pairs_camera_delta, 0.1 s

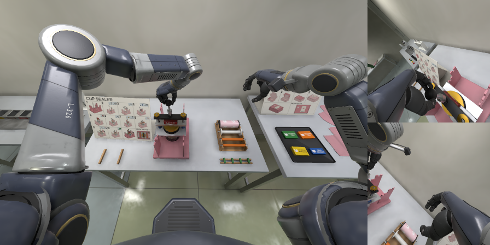R 270 -116 491, -7 40 92, -25 -90 37, 43, tips 14 18 125, 24 75 125, 6 76 125, -10 40 66, -21 39 60. L -78 -104 618, 0 62 79, 94 28 -21, 23, tips 15 -28 124, 24 -66 125, 7 -66 125, -10 -43 56, -22 -42 51. Base. Head 0 52. Camera 1510, 0 -61 -79

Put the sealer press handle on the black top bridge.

R: position x=+0 y=+0 z=+0 grip=+1 thumb thumb_x=+0 thumb_y=+0 thumb_z=+0 index index_x=+0 index_y=+1 index_z=+0 middle middle_x=+0 middle_y=+0 middle_z=+0 ring ring_x=+0 ring_y=+0 ring_z=+0 little little_x=+0 little_y=+0 little_z=+0 | L: position x=+0 y=+4 z=+4 rotation rx=-1.1 ry=+0.0 rz=+0.0 grip=-15 thumb thumb_x=+1 thumb_y=-17 thumb_z=-5 index index_x=-2 index_y=+10 index_z=-3 middle middle_x=+0 middle_y=+9 middle_z=-3 ring ring_x=+0 ring_y=+1 ring_z=+0 little little_x=+0 little_y=+0 little_z=+0 | base forward=+0 left=+0 turn_left=+0.0 | head pan=-0.2 tilt=-0.1
